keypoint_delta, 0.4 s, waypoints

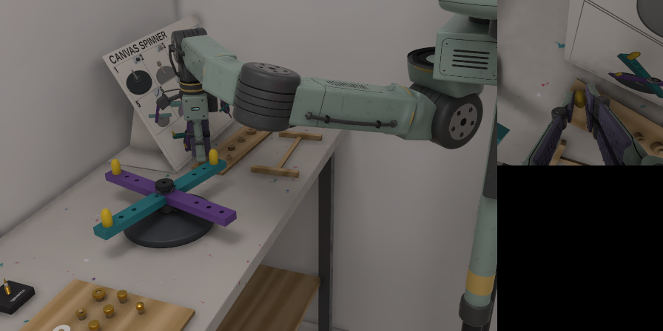R -139 555 1178, 0 100 0, -4 0 100, 17. Camera 595, -2 45 89, 100 5 0

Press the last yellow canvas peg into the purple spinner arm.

R500495500500500508500500492
